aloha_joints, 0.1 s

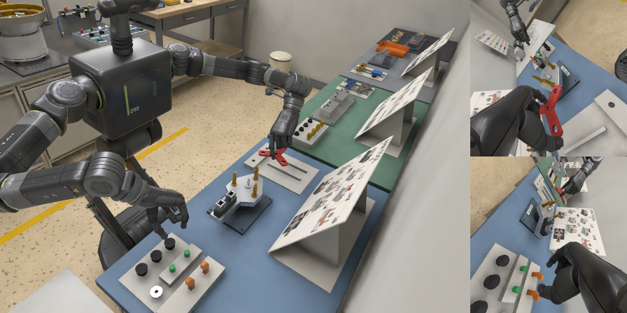R joints 65 68 -49 110 91 -63 -46, 490 -276 997, 41 -11 -91, 26 96 0, 22, tips 15 21 124, 15 73 125, 6 44 74, -10 41 66, -21 39 60. L joints 77 48 -60 89 102 -76 -58, 527 194 982, 21 0 -98, 0 100 0, 48, tips 15 -4 125, 15 -90 125, 6 -44 63, -10 -41 57, -22 -41 52. Torso joints 270. Base. Camera 847 -593 1613, -42 66 -63, 81 58 7
[1.346, 0.836, -1.051, 1.545, 1.779, -1.328, -1.006, 0.50, 0.015, -0.004, 0.125, 0.015, -0.090, 0.125, 0.006, -0.044, 0.063, -0.010, -0.041, 0.057, -0.022, -0.041, 0.052, 1.136, 1.187, -0.860, 1.927, 1.585, -1.106, -0.799, 0.23, 0.015, 0.021, 0.124, 0.015, 0.073, 0.125, 0.006, 0.044, 0.074, -0.010, 0.041, 0.066, -0.021, 0.039, 0.060, 0.270, 0.000, 0.000, 0.000]

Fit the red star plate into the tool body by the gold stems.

[1.395, 0.754, -1.058, 1.587, 1.738, -1.330, -0.870, 0.34, 0.015, -0.016, 0.125, 0.016, -0.079, 0.126, 0.007, -0.045, 0.063, -0.010, -0.042, 0.056, -0.021, -0.041, 0.052, 1.136, 1.188, -0.859, 1.928, 1.586, -1.106, -0.799, 0.24, 0.015, 0.020, 0.124, 0.015, 0.073, 0.125, 0.006, 0.044, 0.074, -0.010, 0.041, 0.066, -0.021, 0.039, 0.060, 0.270, 0.000, 0.000, 0.000]
